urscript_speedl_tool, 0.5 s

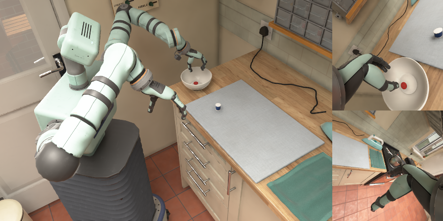R -56 596 641, 0 100 0, 96 0 -28, 81, tips 13 -10 103, 18 89 104, 3 90 105. L 62 852 1201, 0 100 0, -98 0 -18, 41, tips 13 -13 105, 18 -67 105, 3 -66 105. Camera 960, -7 68 73, 100 10 0

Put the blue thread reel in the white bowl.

speedl(in_tool([0.000, 0.002, 0.001, 0.00, 0.00, 0.00]), a=5) # right
rq_move(0) # right
set_thumb([0.000, 0.000, 0.000]) # right
set_index([0.000, 0.000, 0.000]) # right
set_middle([0.000, 0.000, 0.000]) # right
speedl(in_tool([0.205, -0.049, -0.007, 0.00, -0.01, 0.47]), a=5) # left
rq_move(122) # left
set_thumb([0.000, 0.000, 0.000]) # left
set_index([0.000, 0.000, 0.000]) # left
set_middle([0.000, 0.000, 0.000]) # left
